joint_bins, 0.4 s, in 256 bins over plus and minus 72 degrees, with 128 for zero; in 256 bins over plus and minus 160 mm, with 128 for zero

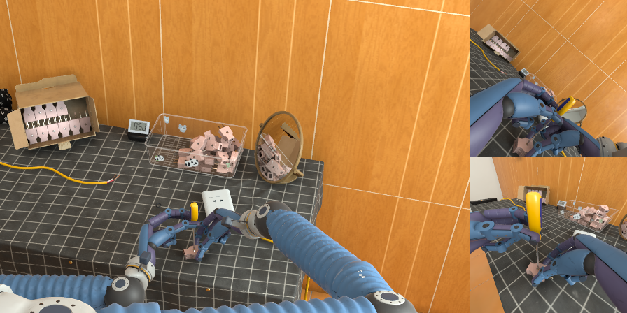R joints 80 66 -95 100 128 -32 -12, 676 -294 627, -31 56 -77, 88 47 -1, 15, tips 17 19 145, 15 61 142, 7 37 68, -9 32 59. L joints 48 8 -79 101 125 73 -10, 667 -276 721, 68 -73 6, -72 -69 -10, 10, tips 16 -28 144, 23 -55 143, 7 -52 142, -9 -29 61. Torso joints 218. Camera -521 -616 1936, 76 15 -64, 22 -97 3

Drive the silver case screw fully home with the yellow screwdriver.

128 128 128 128 128 128 128 0 128 128 128 128 128 128 128 128 128 128 128 128 136 139 124 131 135 101 138 1 128 128 128 128 128 128 128 128 128 128 128 128 128
